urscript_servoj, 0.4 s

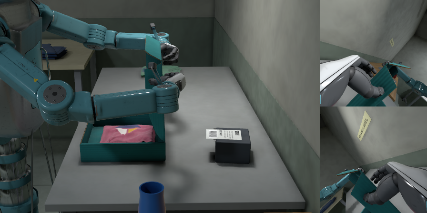R joints 60 33 -42 58 133 -74 -1, 551 -140 275, -51 85 -15, 86 51 1, 43, tips 15 18 124, 21 75 125, 4 76 126. L joints 62 34 -51 59 141 -68 -3, 550 117 274, -51 -85 -14, -85 52 -2, 43, tips 15 -17 124, 21 -76 125, 4 -76 125. Torso joints 331. Base. Camera 533 -1470 681, 1 94 -35, 100 -2 -1
servoj([1.0393, 0.5769, -0.7258, 1.0070, 2.3260, -1.2870, -0.0111]) # right
rq_move(142) # right
set_thumb([0.015, 0.018, 0.124]) # right
set_index([0.021, 0.075, 0.125]) # right
set_middle([0.004, 0.076, 0.126]) # right
servoj([1.0896, 0.5919, -0.8926, 1.0364, 2.4548, -1.1938, -0.0509]) # left
rq_move(140) # left
set_thumb([0.015, -0.017, 0.124]) # left
set_index([0.021, -0.076, 0.125]) # left
set_middle([0.004, -0.076, 0.125]) # left
set_torso([0.331])
set_base([0.000, 0.000, 0.0000])

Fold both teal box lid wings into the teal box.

servoj([1.0113, 0.5936, -0.7131, 1.0601, 2.3264, -1.2639, -0.0266]) # right
rq_move(148) # right
set_thumb([0.017, 0.020, 0.124]) # right
set_middle([0.004, 0.075, 0.126]) # right
servoj([1.0617, 0.6144, -0.8783, 1.0988, 2.4510, -1.1585, -0.0678]) # left
rq_move(150) # left
set_thumb([0.016, -0.021, 0.125]) # left
set_index([0.021, -0.075, 0.125]) # left
set_middle([0.004, -0.075, 0.125]) # left
